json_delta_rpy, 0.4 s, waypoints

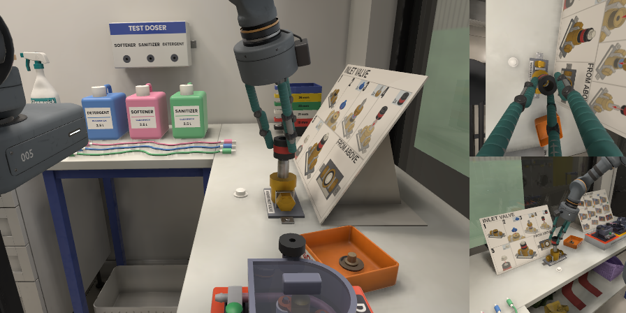R 537 177 141, 23 27 -93, 58 73 36, 42. Camera 464 -437 311, -4 95 -32, 100 3 -2

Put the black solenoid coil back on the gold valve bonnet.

{"arm": {"position": {"x": -0.4, "y": 0.4, "z": -3.3}, "rotation": {"roll": -0.3, "pitch": 0.3, "yaw": 0.0}, "grip": 0.25}}
